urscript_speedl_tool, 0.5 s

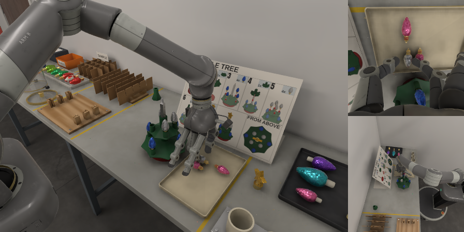R 90 525 553, 6 99 -13, -69 -5 -72, 31, tips 0 -29 175, 30 124 158, 0 25 178, -30 123 158. Base. Camera 571, -1 56 83, 100 2 0

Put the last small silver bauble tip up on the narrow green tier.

speedl(in_tool([-0.003, 0.000, 0.026, 0.00, 0.00, -0.04]), a=5)
rq_move(205)
set_thumb([0.000, -0.004, 0.003])
set_index([0.000, 0.009, -0.007])
set_middle([0.000, 0.009, 0.005])
set_ring([0.000, 0.012, -0.011])
set_base([0.000, 0.000, 0.000])
